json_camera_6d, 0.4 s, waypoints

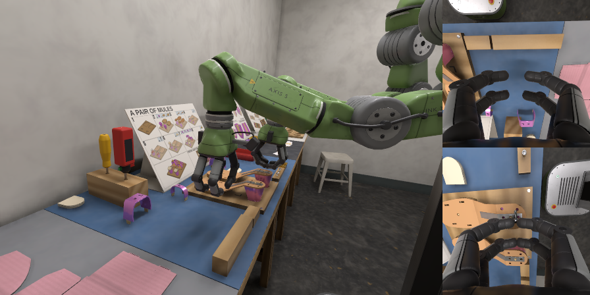R 156 65 766, -11 93 35, 88 25 -40, 3, tips 19 -10 131, 18 9 132, -18 7 130, -18 -6 130. L -10 99 521, -4 96 26, -45 22 -86, 23, tips 19 19 131, 18 -19 131, -18 -19 131, -18 19 130. Base. Camera 347, 4 -97 -26
{"right": {"position": [0.156, 0.065, 0.766], "rotation": [0.458, -0.264, 0.849, 0.883, 0.251, -0.397], "gripper": 0.003, "thumb": [0.019, -0.010, 0.131], "index": [0.018, 0.009, 0.132], "middle": [-0.018, 0.007, 0.130], "ring": [-0.018, -0.006, 0.130]}, "left": {"position": [-0.010, 0.099, 0.521], "rotation": [0.891, 0.153, -0.427, -0.452, 0.219, -0.865], "gripper": 0.023, "thumb": [0.019, 0.019, 0.131], "index": [0.018, -0.019, 0.131], "middle": [-0.018, -0.019, 0.131], "ring": [-0.018, 0.019, 0.130]}, "base": [0.000, 0.000, 0.000]}

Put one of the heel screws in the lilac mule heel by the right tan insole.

{"right": {"position": [0.152, 0.074, 0.768], "rotation": [0.466, -0.228, 0.855, 0.869, 0.302, -0.393], "gripper": 0.000, "thumb": [0.019, -0.007, 0.129], "index": [0.018, 0.003, 0.129], "middle": [-0.018, 0.004, 0.129], "ring": [-0.018, -0.003, 0.129]}, "left": {"position": [-0.013, 0.100, 0.521], "rotation": [0.891, 0.155, -0.427, -0.452, 0.220, -0.864], "gripper": 0.023, "thumb": [0.019, 0.019, 0.131], "index": [0.018, -0.019, 0.131], "middle": [-0.018, -0.019, 0.131], "ring": [-0.018, 0.018, 0.131]}, "base": [0.000, 0.000, 0.000]}
